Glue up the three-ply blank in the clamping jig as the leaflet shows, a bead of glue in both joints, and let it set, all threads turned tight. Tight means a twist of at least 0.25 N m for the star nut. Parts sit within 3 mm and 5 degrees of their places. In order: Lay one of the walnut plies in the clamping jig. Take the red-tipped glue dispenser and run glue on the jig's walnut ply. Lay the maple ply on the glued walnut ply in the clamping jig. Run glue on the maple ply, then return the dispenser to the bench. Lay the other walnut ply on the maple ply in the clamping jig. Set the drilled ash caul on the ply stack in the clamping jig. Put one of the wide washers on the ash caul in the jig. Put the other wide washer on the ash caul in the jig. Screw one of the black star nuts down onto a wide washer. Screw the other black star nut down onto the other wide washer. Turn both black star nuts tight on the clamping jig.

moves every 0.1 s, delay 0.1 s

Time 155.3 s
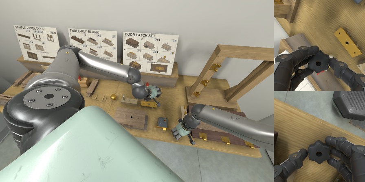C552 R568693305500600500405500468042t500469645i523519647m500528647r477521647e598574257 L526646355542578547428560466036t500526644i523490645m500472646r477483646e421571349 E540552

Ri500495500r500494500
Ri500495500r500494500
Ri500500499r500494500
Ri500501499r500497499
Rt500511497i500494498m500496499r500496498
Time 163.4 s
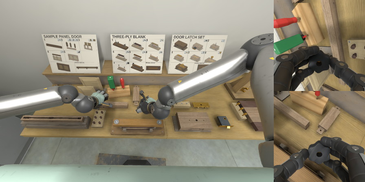C552 R508646335473578557578482560037t500472645i523511646m500527646r477514647e587545316 L443647347502578563466560427036t500527645i523491646m500473645r477484646e370574279 E500552

hold
hold
hold
R512499491496500498500 L507500490494500500500
R526497482490500495500 L513499481487501500500
R540499474483500492500t500517495i500492497m500489497 L520500473479501500500e526486538
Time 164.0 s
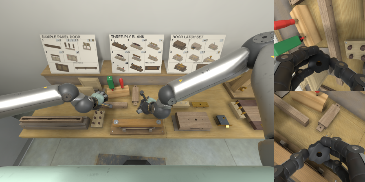C552 R511645333475581554577483562037t500472644i523511646m500527646r477514647e588544316 L445647344502581558466555424036t500527645i523491646m500473646r477484646e371574281 E500552

R549504469477501489500t500519494i500491496m500487496r500489496e530486485 L523503467471500501500e534473547
R552510467473501487500t500522493i500490496m500486496r500488496e529493485 L522506465467499503500e536468546
R549515469472500486500t500523492i500490495m500485495r500488495 L520510467469499503500e534470537
R538515476475500489500 L515511473476500502500e528478526
R525512483481500492500i500490496 L510509481484500501500e520485517
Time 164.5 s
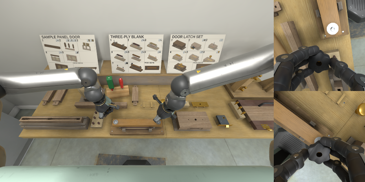C552 R535650317494599513574495567037t500472645i523511645m500526646r477513647e600539309 L455650326500599511466511407036t500527645i523491646m500473645r477484646e385563301 E500552

R512508490490500495500 L504505489491500500500e512492509
R503503495496500498500t500521493i500492497m500487496r500490496 L501502495
Rt500515496i500494498m500490497r500492497
hold
hold
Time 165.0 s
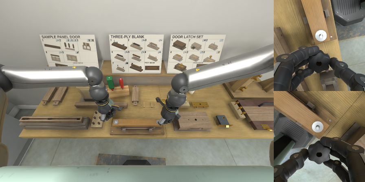C552 R541652313500600500574500567037t500472645i523511646m500526646r477513646e601539309 L457652322500600500466500406036t500527645i523491646m500473645r477484646e391560305 E500552

hold
R501502500
R501502500
L501501499
hold
hold
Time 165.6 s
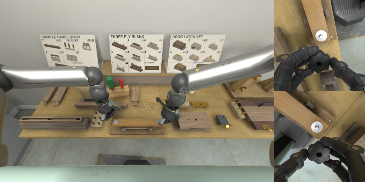C552 R541653313500600500574500567037t500471645i523511646m500526646r477513646e601539309 L457652322500600500466500406036t500527645i523491646m500473645r477484646e391560305 E500552

hold
R495506503501500500500 L505505496e507494505
R491511507 L511511493e513493509
R489514510501500500500 L514513493e517492511
R489514510 L514513493e516493510
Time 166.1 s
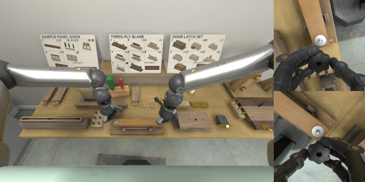C552 R538656315500600500574500567037t500471645i523511646m500526646r477513646e599541310 L461655321500600500466500406036t500527645i523491646m500473645r477484646e394559307 E500552

R491513507501500500500 L512512493e511498507
R493512504 L508512494e506502504
R496510501 L503510496
R499508499 L501509498i500502499m500515495r500517493
R501505499
